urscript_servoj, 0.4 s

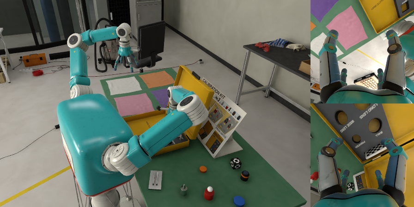R joints 122 40 -102 99 120 -69 72, 431 -63 136, 0 0 -100, 100 1 0, 110, tips 0 -62 124, 61 0 123, 0 62 124, -61 0 124. L joints 156 85 -118 104 -47 103 -48, 350 334 357, 0 0 -100, 0 -100 0, 126, tips 0 73 123, 73 0 123, 0 -73 123, -73 0 123. Torso joints 340. Base. Camera -163 -861 952, 42 71 -56, 86 -52 -1
servoj([2.1231, 0.6940, -1.7791, 1.7234, 2.0948, -1.2100, 1.2576]) # right
rq_move(33) # right
set_thumb([0.000, -0.062, 0.124]) # right
set_index([0.061, 0.000, 0.123]) # right
set_middle([0.000, 0.062, 0.124]) # right
set_ring([-0.061, 0.000, 0.124]) # right
servoj([2.7249, 1.4884, -2.0646, 1.8108, -0.8239, 1.7997, -0.8378]) # left
rq_move(0) # left
set_thumb([0.000, 0.073, 0.123]) # left
set_index([0.073, 0.000, 0.123]) # left
set_middle([0.000, -0.073, 0.123]) # left
set_ring([-0.073, 0.000, 0.123]) # left
set_torso([0.340])
set_base([0.000, 0.000, 0.0000])

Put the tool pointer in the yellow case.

servoj([2.1108, 0.8787, -1.7889, 1.9103, 2.0413, -1.2027, 1.1629]) # right
rq_move(85) # right
set_thumb([0.000, -0.051, 0.123]) # right
set_index([0.043, 0.000, 0.123]) # right
set_middle([0.000, 0.044, 0.123]) # right
set_ring([-0.044, 0.000, 0.123]) # right
servoj([2.7235, 1.4891, -2.0653, 1.8132, -0.8249, 1.7974, -0.8376]) # left
set_torso([0.341])
set_base([0.000, 0.000, 0.0007])
